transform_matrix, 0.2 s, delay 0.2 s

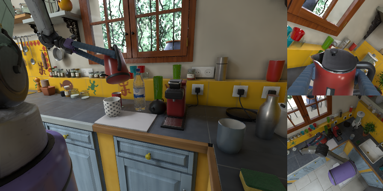R 708 136 377, 39 -84 -38, -67 -54 50, 131. Camera -69 -372 404, 89 35 -29, 36 -93 -5
matrix: 0.630 -0.670 0.392 0.708 -0.059 -0.545 -0.837 0.136 0.774 0.504 -0.383 0.377; gripper: 0.131

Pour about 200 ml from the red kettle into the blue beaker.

matrix: 0.648 -0.704 0.290 0.660 -0.096 -0.454 -0.886 0.054 0.755 0.547 -0.362 0.377; gripper: 0.121
